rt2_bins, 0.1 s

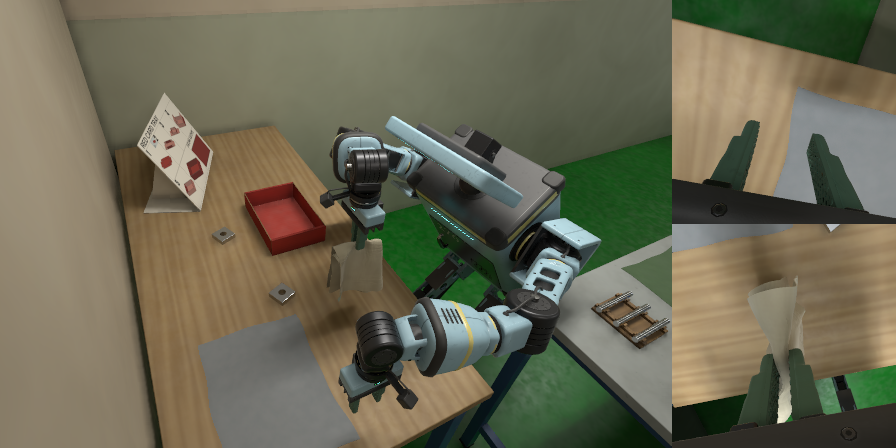R 527 -7 1061, 0 0 -100, -11 -99 0, 11. L 684 260 911, 0 0 -100, 99 -11 0, 43. Base. Camera 993 531 1688, -46 -62 -63, -83 55 6

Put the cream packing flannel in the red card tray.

0 128 124 129 128 128 128 242 128 128 128 128 128 128 155 128 128 128
